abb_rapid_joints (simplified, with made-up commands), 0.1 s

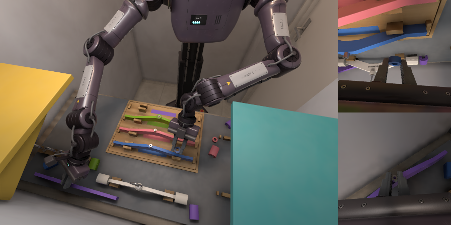R joints 48 48 -52 53 -22 -44 -84, 689 -560 964, 52 -53 -67, -71 -71 0, 11. L joints 68 5 -86 76 -50 -44 -68, 577 -132 990, 55 -24 -80, 43 90 2, 25. Torso joints 851. Base. Camera 785 -167 1595, -54 1 -84, 2 100 -1
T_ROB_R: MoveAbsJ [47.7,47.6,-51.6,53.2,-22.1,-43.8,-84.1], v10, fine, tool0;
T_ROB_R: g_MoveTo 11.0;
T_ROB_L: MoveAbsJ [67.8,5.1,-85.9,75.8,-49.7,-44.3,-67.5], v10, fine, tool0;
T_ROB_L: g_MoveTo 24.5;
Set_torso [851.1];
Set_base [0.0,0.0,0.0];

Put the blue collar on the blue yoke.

T_ROB_R: MoveAbsJ [47.7,47.5,-51.6,52.9,-22.0,-43.6,-84.1], v20, fine, tool0;
T_ROB_R: g_MoveTo 0.1;
T_ROB_L: MoveAbsJ [69.2,0.6,-87.7,73.0,-45.4,-38.7,-73.8], v400, fine, tool0;
T_ROB_L: g_MoveTo 0.0;
Set_base [-0.2,0.0,0.0];
